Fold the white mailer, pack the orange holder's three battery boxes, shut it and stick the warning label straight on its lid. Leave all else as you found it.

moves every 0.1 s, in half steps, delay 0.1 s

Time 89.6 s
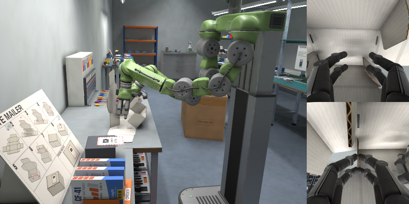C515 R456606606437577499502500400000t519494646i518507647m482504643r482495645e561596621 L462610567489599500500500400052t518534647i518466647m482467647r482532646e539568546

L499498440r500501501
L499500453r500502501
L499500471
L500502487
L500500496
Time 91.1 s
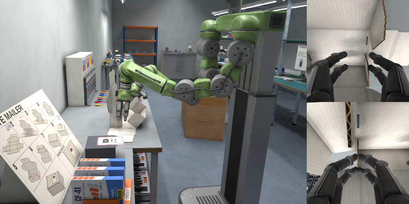C515 R456606606437577499502500400000t519494646i518507647m482504643r482494645e561596621 L462610562489599500499500400052t518534647i518466647m482467647r482535647e540569543

L499500538501500506500
L499500530501500506500r500498499
L501502520
L499502512r500497500
hold
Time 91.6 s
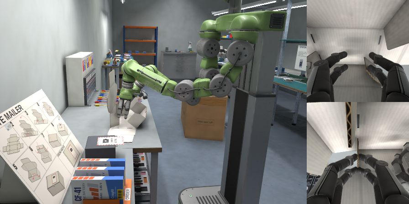C515 R456606606437577499502500400000t519494646i518507647m482504643r482494645e561596621 L462610571485599500499500400052t518534647i518466647m482467647r482535646e541570548

L500500500
hold
hold
L496500502499500503500
L491502504501500506500
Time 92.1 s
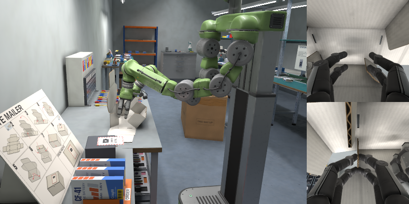C515 R456606606437577499502500400000t519494646i518507647m482504643r482494645e561596621 L462610572484599500499500400052t518534647i518466647m482467647r482533646e541570548

L485502510501500511500
L479502512500502513500
L477502512500502513500
L478502509500500513500r500500501
L483502506500500509500
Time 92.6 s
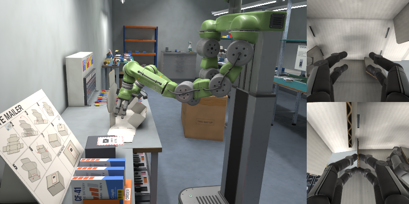C515 R456606606437577499502500400000t519494646i518507647m482503643r482495645e561596621 L457610574475597500499500400052t518534647i518466647m482467647r482533646e542572548

L488502504501500506500
hold
L498500501r500499499
hold
L500500500
L507500496498500496500
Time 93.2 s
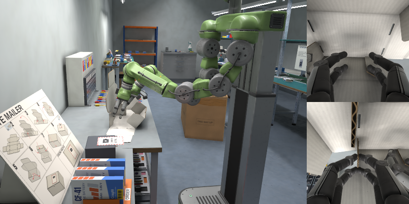C515 R456606606437577499502500400000t519494646i518507647m482504643r482494645e561596621 L455611575471596501499500400052t518534647i518466647m482467647r482534647e542573549

L516498492498500492500
L525498483500500487500
L532498471500500482500
Re500504500 L524498454499500485500e503486479
L514498442499500489500r500501500
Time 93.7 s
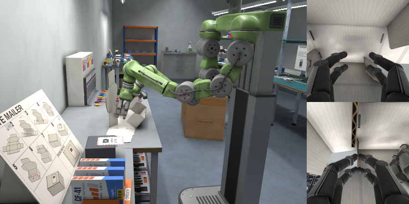C515 R456606606437577499502500400000t519494646i518507647m482504643r482494645e561596621 L461610570480598500499500400052t518534647i518466647m482467647r482533646e542572547

L506498435
L502496437500500500500
L506492445500500509500
L513490458500500518500
L518486478499500530500
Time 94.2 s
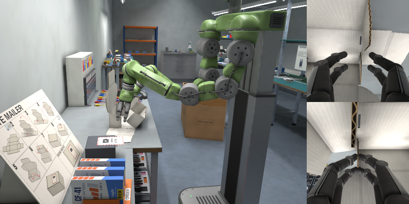C515 R456606606437577499502500400000t519494646i518507647m482504643r482494645e561596621 L463608554479598500499500400052t518534647i518466647m482467647r482534646e545573540

L523482493500500536500
L525480501499500538500
L525480501499500538500
L525482501501500538500
L525484501501500538500
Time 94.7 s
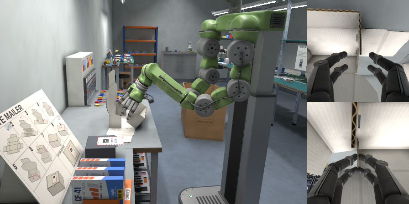C515 R456606606437577499502500400000t519494646i518507647m482504643r482494645e561596621 L468603553448585500499500400052t518534647i518466647m482467647r482534646e564586536

L532492502500500531500
L538500501501500524500
L531504500500500513500
L521506501500500504500
L509504500
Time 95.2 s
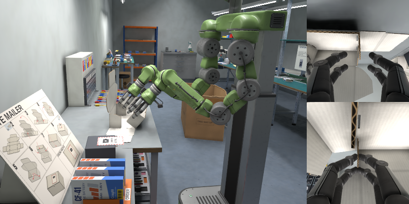C515 R457606606437577499502500400000t519494646i518507647m482504643r482494645e561596621 L476601553431572501499500400052t518534647i518466647m482467647r482534646e583594533

hold
hold
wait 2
L494502496500502500500t500494500i500506500m500506500r500495500
L490502494500506500500t500489500i500511500m500511500r500489500
L493502495t500494500i500505500m500504500r500495500
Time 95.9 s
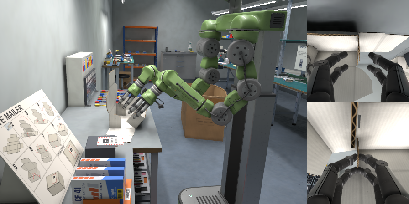C515 R456606606437577499502500400000t519494646i518507647m482504643r482494645e561596621 L477601552430572502498500400047t518531647i518468647m482469647r482532646e584595532

Lt500494498i500509498m500509498r500491498
Lt500498500i500502500m500502500r500499500
Lt500496500i500504500m500504500r500496500
Lt500497500i500504500m500504500r500496500
Lt500490497i500515495m500515495r500485496
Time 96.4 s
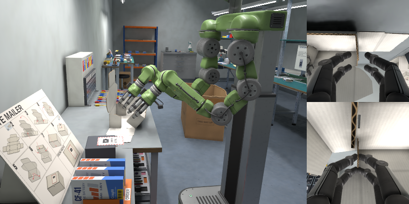C515 R456606606437577499502500400000t519494646i518507647m482504643r482494645e561596621 L476601552431572503496500400030t518523646i518477646m482477646r482524646e584595532

Lt500497500i500503500m500503500r500498500
Lt500497501i500502501m500502501r500498501
Lt500499502i500499503m500499503r500500503
Lt500497500i500502501m500502501
Lt500495500i500504500m500504500r500496500
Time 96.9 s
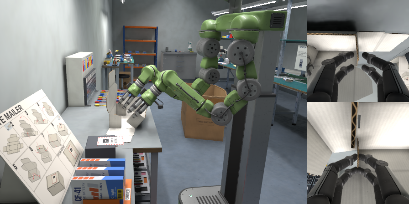C515 R456606606437577499502500400000t519494646i518507647m482504643r482494645e561596621 L476601552431572503496500400018t518517647i518483647m482484647r482517647e584595532

Lt500495500i500505500m500505500r500494500
Li500505500m500505500
Lt500496500i500505500m500505500r500495500
Lt500495500i500505500m500505500r500494500
Li500505500m500505500r500494500
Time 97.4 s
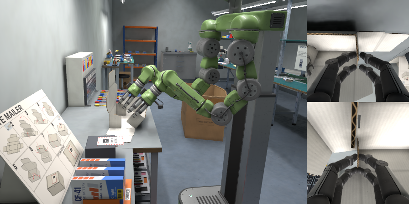C515 R456606606437577499502500400000t519494646i518507647m482504643r482494645e561596621 L476601552431572503496500400004t518510646i518490647m482490647r482511647e584595532

Lt500495500i500505500m500505500r500495500
Lt500496498i500507497m500506497r500494497
Lt500489494i500517491m500516491r500484491
Lt500482489i500527483m500525484r500475484
L496502500t500481489i500527483m500526484r500474483
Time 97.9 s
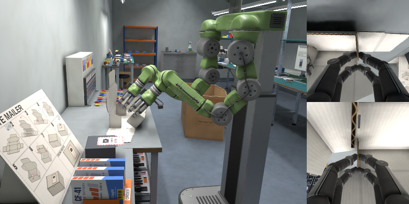C515 R456606606437577499502500400000t519494646i518507647m482504643r482494645e561596621 L476601552431572503496500400000t518507646i518493646m482495646r482506646e584595532

L489504501499500498500i500527484r500474484
L483506502i500527484
L479508502500500496500
L479512502500500496500
L479514502500500496500
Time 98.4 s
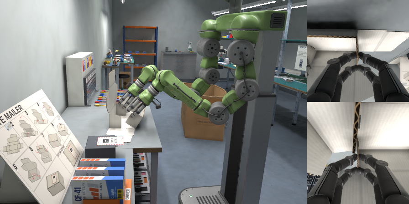C515 R457606606436577499502500400000t519494646i518507647m482504643r482494645e561596621 L473602552432573503496500400000t518506646i518493646m482495645r482505645e581594533

L480514501500500496500
L480516501500500496500
L481516503500500496500
L481518503500500496500
L481518503500500496500
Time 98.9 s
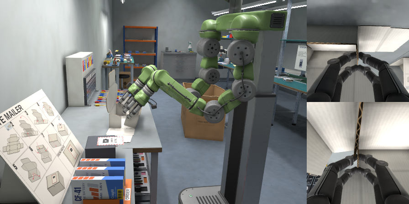C515 R457606606436577499502500400000t519494646i518507647m482504643r482494645e561596621 L468604552435576502497500400000t518506646i518494646m482495645r482505645e575593534

L481520503498500496500
L483520502498500496500
hold
hold
hold
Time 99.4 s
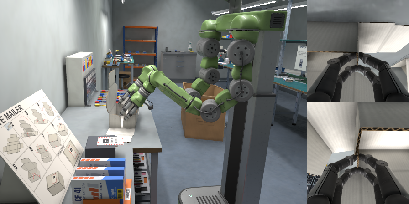C515 R457606606436577499502500400000t519494646i518507647m482504643r482494645e561596621 L465606552437577502497500400000t518506646i518494646m482495645r482505645e571592535

L498510501502500495500
L496510502501500488500
L496512502499500480500
L494512501498502474500
L494512501498502470500
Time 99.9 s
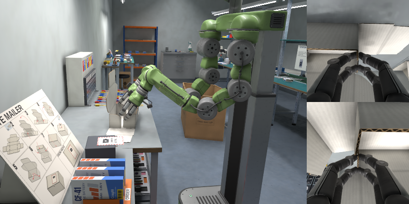C515 R457606606436577499502500400000t519494646i518507647m482504643r482494645e561596621 L464606553444583502497500400000t518506646i518494646m482495645r482505645e567589536

L494514501498500470500
L496514502499500471500
L496516502500500473500
L496520500500500482500
L496524500
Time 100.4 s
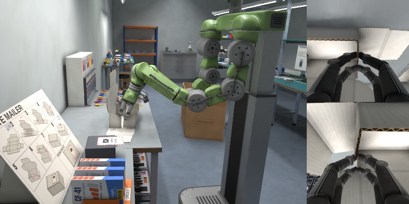C515 R457606606436577499502500400000t519494646i518507647m482504643r482494645e561596621 L464607553465594502496500400000t518506646i518493646m482495645r482505645e554581537

hold
hold
R496514500t500515492i500478488m500482491r500521489 Lt501480489i500530482m500528483r500472483
R496506500t500505498i500492497m500494498r500508497 Lt501478487i500532479m500530481r500470481
R499494498t500499500i500501500m500501500r500499501
R501478497t500499500m500501500r500498501
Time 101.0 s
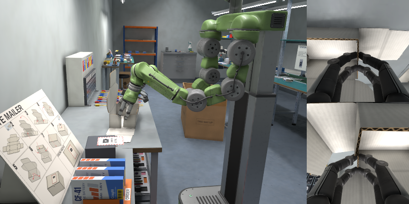C515 R457606606437577499502500400000t519494647i518508647m482504643r482495645e561596621 L464607553465594502496500400000t518506646i518494646m482495645r482505645e554580537

R507454496499500494500t500498500i500501500m500502500r500498500
R511438499497500490500t500498499i500502499m500502500r500497499
R510442506493500486500t500494500i500506500m500507501r500494500
R506452513489500479500t500489500i500511500m500514502r500489501
R503462519485500474500t500485500i500515500m500520502r500484501
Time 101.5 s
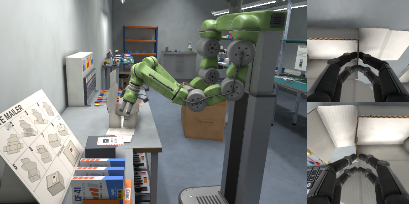C515 R460595606442581497502497400005t519490647i518511647m482507644r482490646e555591620 L464607553465594502496500400000t518506646i518494646m482495645r482504644e554580538

R500472522484500472500t500483500i500517500m500522502r500481501
R499478525483500470500t500482500i500519500m500522501r500480500
R500482527483500470500t500482500i500519500m500521501r500480500
R499488530484498472500t500482500i500519500m500520500r500481500
R498498532482498473500t500482500i500519500m500519500r500481500
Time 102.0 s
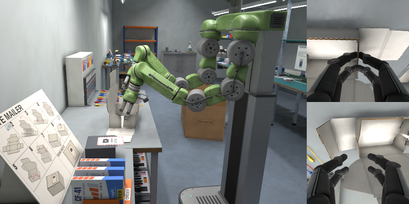C515 R462587612466592482499481402060t519461647i518538647m482540647r482462647e541576626 L464607553465594502496500400000t518506646i518494646m482495645r482504644e554580537

R498512537480496474500t500482499i500519499m500519499r500481499
R498528537479496477500t500483499i500519499m500519499r500481499
R497550530481496480500t500482500i500519500m500519500r500481500
R496568520482496487500t500485501i500516500m500514500r500484500
R496576502486498494500m500507500
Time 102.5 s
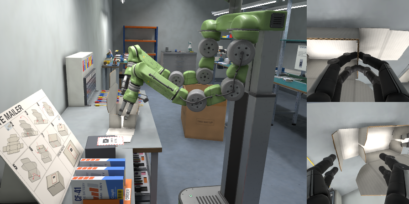C515 R462592620485593467497466406112t519436647i518564647m482567647r482435647e537572632 L464607553465594502496500400000t518506646i518494646m482495645r482504644e554580537

R497574486490500498500t500496500
R496560479496500500500
R496544479
R497538481498500501500
R497538481
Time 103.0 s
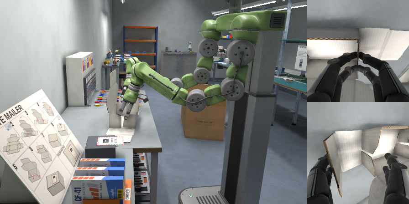C515 R462608618488590459497458409126t519426647i518574647m482574647r482426647e538583633 L464607553465594502496500400000t518506646i518494646m482495645r482504644e554580537

R497528481
R496514479
R497506481
R498506483
R498504487t499503501r500501500
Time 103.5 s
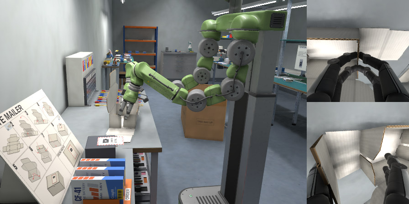C515 R462613613488590459497458409126t519423646i518574647m482574647r482424646e540586631 L464607553465594502496500400000t518506646i518494646m482495645r482504644e554580538

R498502492t499505501r500503501
R499494494t499506502
R498486492t500507502r500505502
R498478487r500505502
R499472485r500505502
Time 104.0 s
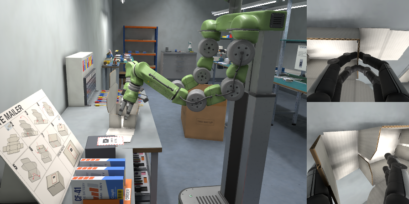C515 R462612612488590459497458409126t518424645i518574647m482574647r482424646e539585630 L464607553465594502496500400000t518506646i518494646m482495645r482504644e554580538

R498468479t500506503r500505502
R497466472t500506503r500505502
R497468468
R497472463
R497476462r500503501
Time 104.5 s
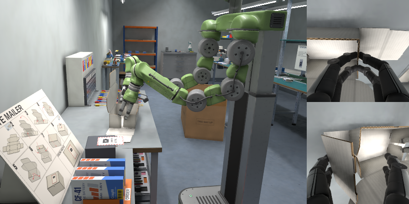C515 R462604607488590459497458409126t518427647i518574647m482574647r482427647e537582629 L464607553465594502496500400000t518506646i518494646m482495645r482504644e554580537

R497482459
R497486459r500501500
R497490457t500501500r500499500
R496496464r500498499
R497500470t501500500r500497499
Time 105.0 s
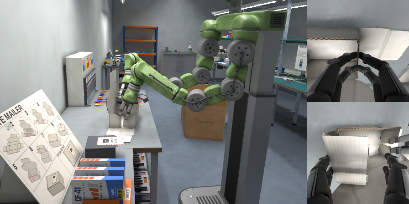C515 R461599597488590459497458409126t518429648i518574647m482574647r482429647e535580625 L464607553465594502496500400000t518506646i518494646m482495645r482504644e554580537

R497500481
R498498496t500501500
R498490528
R498480559500500500500
R494472583504502503500t500500501
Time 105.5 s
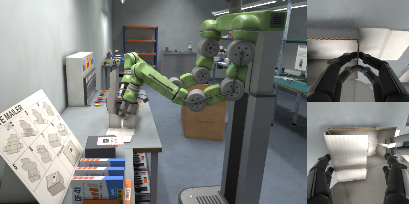C515 R461597595488590459497458409126t519427647i518574647m482574647r482426647e535580624 L464607553465594502496500400000t518506646i518494646m482495645r482504644e554580537

R491468589507502505500t500499500
R494480559506502504500
R495494522
hold
hold
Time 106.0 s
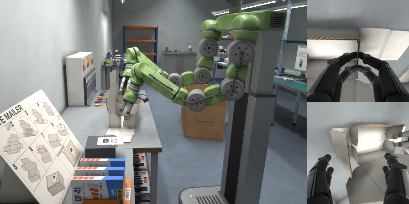C515 R461591612485591462497461408126t518426647i518574647m482574647r482426647e535574630 L464607553465594502496500400000t518506646i518494646m482495645r482504644e554580537

hold
hold
R497502499
R495504498
R493504499
hold
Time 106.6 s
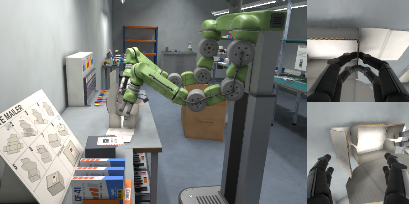C515 R460592612485591462497461408126t518426647i518574647m482574647r482426647e535574630 L464607553465594502496500400000t518506646i518494646m482495645r482504644e554580538

hold
R500502500m500499500r500501500
R501500506500506500500t500506500i500494500m500494500r500506500
R502498517501512502500t500512500i500488500m500488500r500512500
R503494532501520502500t500511500m500489500r500511500
R504492545502528504500t500509499i500490499m500489499r500511499
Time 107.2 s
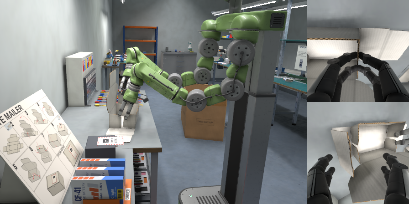C515 R460591614483591463493461408119t518433647i518567647m482568647r482432647e536575631 L464607553465594502496500400000t518506646i518494646m482495645r482504644e554580538

R507490550502532504500t500506500i500490500m500489500r500511500
R507492550502534504500t500505500i500489500m500489500r500511500
R507498546499534503500t500505500i500489500m500488500r500512500
R503506538497532504500t500507500i500489500m500488500r500512500
R502518530497532504500t500508500i500489500m500488500r500512500
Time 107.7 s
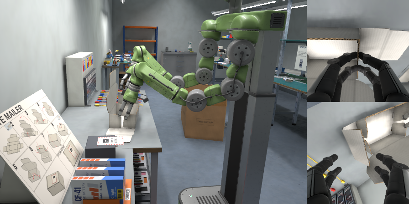C515 R462589627470590470469461413091t518444647i518551647m482550647r482450647e540579634 L464607553465594502496500400000t518506646i518494646m482495645r482504644e554580537

R501528520496532504500t500508500i500489500m500488500r500512500e529536499
R501538511492532506500t500508500i500488500m500489500r500511500
R500544504490532507500t500509500i500494500m500495500r500505500
R499546503490532507500t500509500i500495500m500495500r500505500
R499546503490532507500t500511500i500496500
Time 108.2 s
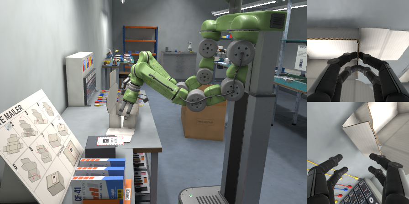C515 R463596632457587475448454429062t518457647i518535647m482534647r482466647e548590634 L464607553465594502496500400000t518506646i518494646m482495645r482504644e554580538

R499546503490532507500t500502499i500494499m500495499r500505499
R499546498490530507500t500506498i500486497m500487497r500513497
R499540480492526506500t500503500i500499500m500501500r500499500
R497526463496518504500t500506499i500495499m500495499r500505499
R496506451t500501501i500506501m500506501r500494501
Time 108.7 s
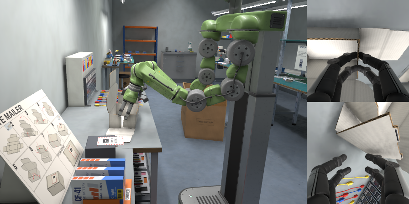C515 R463607632445582481434444449042t518467646i518525645m482525645r482475645e560599631 L464607553465594502496500400000t518506646i518494646m482495645r482504644e554580538

R495490445501496502500i500507502m500504501r500496501
R494480443505486502500i500508502
R492474448511482504500i500506501
R490476449513476505500
R490484449516472505500t500501500
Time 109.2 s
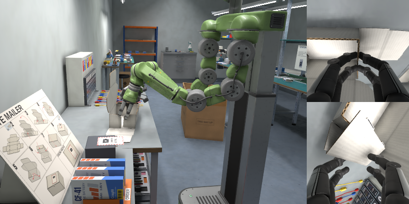C515 R462604619443580482438444445049t518468647i518533647m482531647r482469647e559598627 L464607553465594502496500400000t518506646i518494646m482495645r482504644e553580538

R489492452521470507500
R491498455523470506500i500499500
R491506464523470506500
R490514471525470505500i500497500
R491522478527472505500
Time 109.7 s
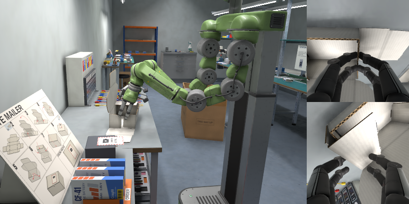C515 R460602607444581482459454421050t518468647i518534647m482531647r482469647e557597624 L464607553465594502496500400000t518506646i518494646m482495645r482504644e553580538

R493524481527474505500i500497500
R493528486527474505500t500502500i500497499
R494528487527474505500
R495530489529474504500
R495528489528476502500
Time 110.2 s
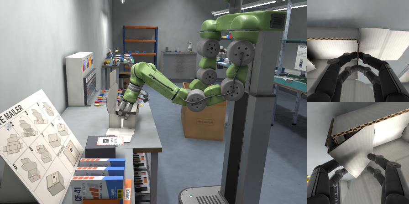C515 R459607603444582488483474405048t518468647i518531646m482531647r482469647e557597622 L464607553465594502496500400000t518506646i518494646m482495645r482504644e553580538

R496524491523482502500t500502500
R496516496516490501500
R497510499507496501500
Ri500499501
hold
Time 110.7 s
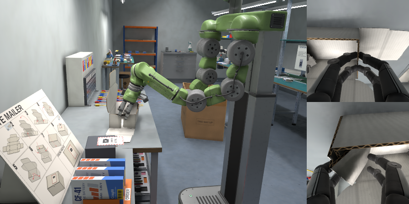C515 R458612602444583495497492400045t518470647i518531646m482531647r482469647e558598621 L464607553465594502496500400000t518506646i518494646m482495645r482504644e554580537

hold
R497506504501500502500i500501500m500494500r500506500
R497510508502500504500m500489500r500511500
R498510510502500504500m500488500r500512500
R498510510502500504500m500488500r500512500
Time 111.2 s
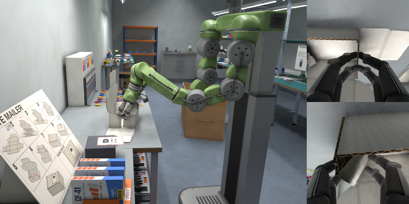C515 R458613603442582495497492400046t518470647i518533647m482524647r482476647e560598621 L464607553465594502496500400000t518506646i518494646m482495645r482504644e554580537

R498510510502500504500t500501500m500491500r500509500
R498512510503500505500t500511497i500485497m500487495r500512495
R499512512500502504500t500520493i500472491m500474487r500523488
R499512512500502504500t500525490i500463485m500465480r500530482
R499506512495502503500t500516493i500469487m500467482r500527485
